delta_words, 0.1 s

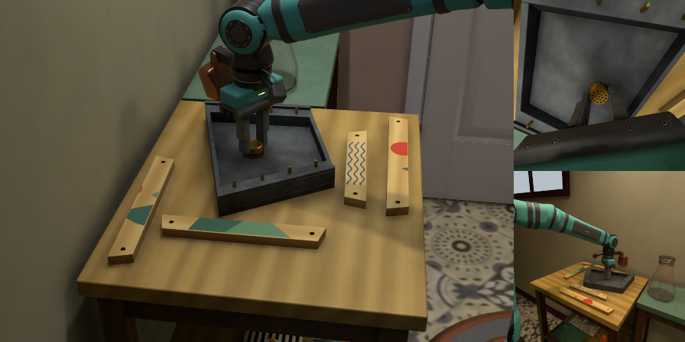R -20 643 1106, 0 100 0, -73 0 -69, 32. Camera 679, -1 54 84, 100 2 0

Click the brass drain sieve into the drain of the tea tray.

R right 1 down 7 close 9
